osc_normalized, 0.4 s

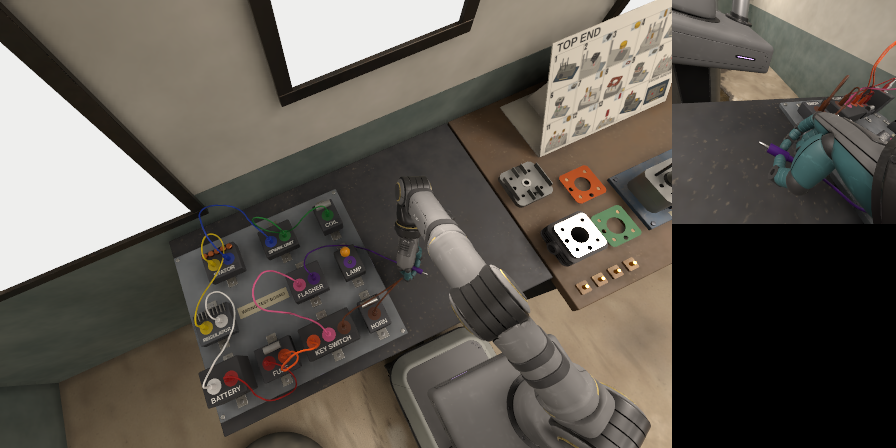R 420 82 31, -31 -22 -93, -58 81 0, 2, tips 15 28 90, 16 48 92, 5 38 54. Base. Camera 287 291 901, 35 -9 -93, -41 -91 -6

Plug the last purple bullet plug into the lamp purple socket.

[0.025, 0.039, 0.302, 0.229, -0.111, 0.001, 1.00, 0.000, 0.000, 0.000, 0.000, 0.000, 0.000, 0.000, 0.000, 0.000, 0.000, 0.000, 0.000]
